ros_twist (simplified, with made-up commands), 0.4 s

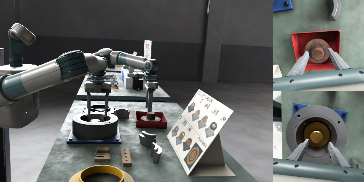R 484 -18 115, 0 0 -100, 98 18 0, 72. L 740 259 94, 0 0 -100, -17 98 0, 72. Base. Camera 756 -1365 520, -6 98 -20, 100 7 5

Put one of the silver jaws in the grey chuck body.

right_twist: {linear: {x: 0.228, y: -0.171, z: -0.002}, angular: {x: 0.00, y: -0.01, z: -0.02}}
right_gripper: {position: 0.030}
left_twist: {linear: {x: -0.232, y: 0.071, z: 0.018}, angular: {x: 0.00, y: 0.01, z: 0.00}}
left_gripper: {position: 0.030}
cmd_vel: {linear: {x: 0.000, y: 0.000}, angular: {z: 0.000}}
